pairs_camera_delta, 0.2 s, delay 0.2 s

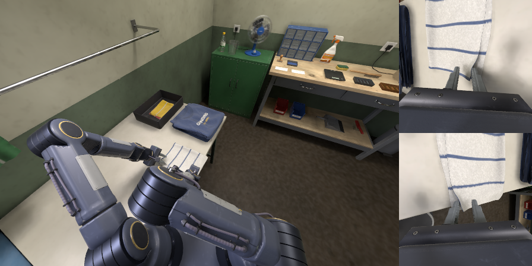R -37 239 808, 4 18 98, 41 -90 14, 27. L -228 162 875, 40 32 86, -41 90 -14, 26. Base. Head 0 49. Camera 1603, 0 -66 -75

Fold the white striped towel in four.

R: position x=-7 y=-4 z=-29 rotation rx=-5.3 ry=-3.3 rz=+0.8 grip=+15 | L: position x=-10 y=-2 z=-32 rotation rx=-5.2 ry=-2.8 rz=+0.7 grip=+16 | base forward=+0 left=+0 turn_left=+0.0 | head pan=+0.1 tilt=+0.0
